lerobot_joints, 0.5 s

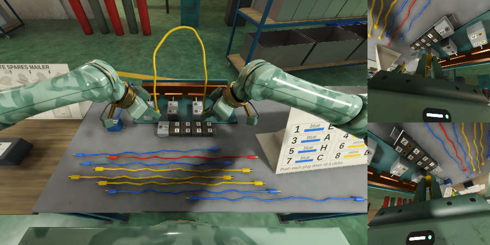R joints 72 43 -71 118 94 -81 34, 454 -77 204, 26 46 -85, -87 49 0, 14. L joints 77 48 -76 122 92 -76 39, 451 99 210, 31 -45 -84, 83 56 0, 14. Torso joints 393. Base. Head 0 52. Camera 123 0 573, 62 0 -78, 0 -100 0
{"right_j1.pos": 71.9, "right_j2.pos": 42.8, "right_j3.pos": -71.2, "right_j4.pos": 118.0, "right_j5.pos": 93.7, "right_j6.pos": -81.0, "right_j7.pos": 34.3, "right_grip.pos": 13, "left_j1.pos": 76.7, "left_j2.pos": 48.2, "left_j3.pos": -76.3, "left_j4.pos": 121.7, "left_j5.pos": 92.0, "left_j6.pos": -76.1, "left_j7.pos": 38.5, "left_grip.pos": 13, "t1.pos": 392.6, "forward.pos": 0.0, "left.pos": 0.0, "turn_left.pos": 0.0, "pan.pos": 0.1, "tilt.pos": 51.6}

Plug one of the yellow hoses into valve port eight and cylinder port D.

{"right_j1.pos": 70.2, "right_j2.pos": 43.5, "right_j3.pos": -70.1, "right_j4.pos": 119.4, "right_j5.pos": 90.1, "right_j6.pos": -78.1, "right_j7.pos": 35.2, "right_grip.pos": 0, "left_j1.pos": 75.2, "left_j2.pos": 48.2, "left_j3.pos": -75.4, "left_j4.pos": 122.9, "left_j5.pos": 88.0, "left_j6.pos": -73.5, "left_j7.pos": 40.5, "left_grip.pos": 0, "t1.pos": 392.7, "forward.pos": -0.1, "left.pos": -0.1, "turn_left.pos": 0.0, "pan.pos": 0.0, "tilt.pos": 51.6}
